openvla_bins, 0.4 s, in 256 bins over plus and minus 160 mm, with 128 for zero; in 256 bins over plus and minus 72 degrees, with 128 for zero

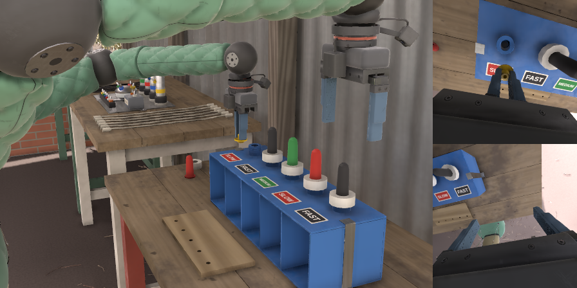R 210 -33 819, 2 96 29, 37 27 -89, 110. L 67 -27 1434, 1 96 29, 37 26 -89, 15. Base. Camera 611, -2 -96 -29

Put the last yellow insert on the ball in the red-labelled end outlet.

128 128 128 128 128 128 255 155 126 146 128 128 128 1 128 128 128
